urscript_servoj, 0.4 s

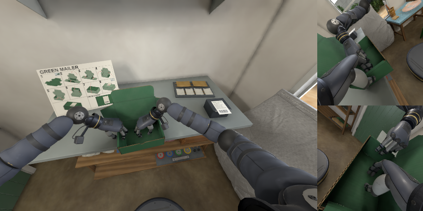R joints 46 22 -57 90 74 -72 -43, 485 6 857, 1 1 -100, -5 100 1, 30, tips 16 28 123, 24 73 125, 6 73 125, -10 41 65, -22 39 59. L joints 47 49 -57 103 95 -64 -50, 461 135 895, 1 -9 -100, -2 100 -9, 11, tips 16 -34 124, 25 -60 125, 5 -60 124, -10 -43 56, -22 -42 51. Torso joints 714. Base. Camera 127 -14 1429, 70 -11 -70, -16 -99 0
servoj([0.8111, 0.3780, -0.9903, 1.5635, 1.2868, -1.2534, -0.7440]) # right
rq_move(175) # right
set_thumb([0.016, 0.028, 0.123]) # right
set_index([0.024, 0.073, 0.125]) # right
set_middle([0.006, 0.073, 0.125]) # right
set_ring([-0.010, 0.041, 0.065]) # right
set_little([-0.022, 0.039, 0.059]) # right
servoj([0.8243, 0.8614, -1.0010, 1.8059, 1.6506, -1.1199, -0.8673]) # left
rq_move(225) # left
set_thumb([0.016, -0.034, 0.124]) # left
set_index([0.025, -0.060, 0.125]) # left
set_middle([0.005, -0.060, 0.124]) # left
set_ring([-0.010, -0.043, 0.056]) # left
set_little([-0.022, -0.042, 0.051]) # left
set_torso([0.714])
set_base([0.000, 0.000, 0.0000])

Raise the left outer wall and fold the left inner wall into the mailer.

servoj([0.8075, 0.3712, -0.9959, 1.5317, 1.2874, -1.2515, -0.7637]) # right
rq_move(153) # right
set_thumb([0.015, 0.021, 0.124]) # right
set_index([0.024, 0.073, 0.126]) # right
set_middle([0.006, 0.074, 0.126]) # right
set_little([-0.021, 0.039, 0.058]) # right
servoj([0.8727, 0.8041, -1.0733, 1.7672, 1.5367, -1.1990, -0.8281]) # left
rq_move(253) # left
set_thumb([0.020, -0.065, 0.109]) # left
set_index([0.021, -0.044, 0.119]) # left
set_middle([0.006, -0.047, 0.118]) # left
set_ring([-0.010, -0.043, 0.055]) # left
set_little([-0.021, -0.042, 0.051]) # left
set_torso([0.713])
